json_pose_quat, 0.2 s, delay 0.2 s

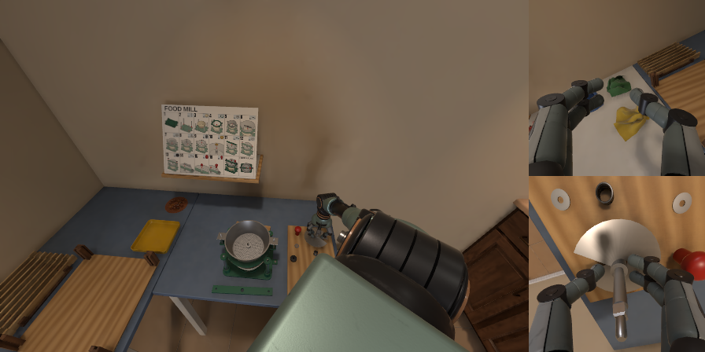R 289 -659 48, 0 0 -100, 93 37 0, 29, tips 0 -24 145, 12 22 147, -12 23 146. L 508 366 364, 84 43 -34, 29 -87 -39, 32, tips 0 25 145, 12 -24 147, -12 -24 147. Base. Head -48 40. Camera 109 -65 896, 51 -57 -64, -75 -66 0
{"right": {"position": [0.289, -0.659, 0.048], "rotation": [0.003, -0.563, -0.826, -0.001], "gripper": 0.029, "thumb": [0.000, -0.024, 0.145], "index": [0.012, 0.022, 0.147], "middle": [-0.012, 0.023, 0.146]}, "left": {"position": [0.508, 0.366, 0.364], "rotation": [0.250, -0.818, -0.021, -0.518], "gripper": 0.032, "thumb": [0.000, 0.025, 0.145], "index": [0.012, -0.024, 0.147], "middle": [-0.012, -0.024, 0.147]}, "base": [0.000, 0.000, 0.000], "head": [-0.844, 0.698]}

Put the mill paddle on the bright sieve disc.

{"right": {"position": [0.289, -0.659, 0.045], "rotation": [0.001, -0.563, -0.826, 0.001], "gripper": 0.018, "thumb": [0.000, -0.018, 0.145], "index": [0.012, 0.015, 0.146], "middle": [-0.012, 0.017, 0.146]}, "left": {"position": [0.507, 0.366, 0.364], "rotation": [0.250, -0.818, -0.021, -0.519], "gripper": 0.033, "thumb": [0.000, 0.026, 0.145], "middle": [-0.012, -0.025, 0.147]}}
